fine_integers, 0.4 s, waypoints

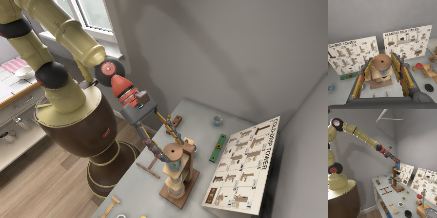R 693 -72 400, 74 -16 -66, -23 -97 -2, 57. Base. Camera 827 -278 838, -39 56 -74, 87 49 -8
69266,-7229,40000,27681,-3363,12608,5749,0,0,0

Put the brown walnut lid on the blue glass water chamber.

69266,-7229,40000,27721,-3358,12511,7166,-49,3,1
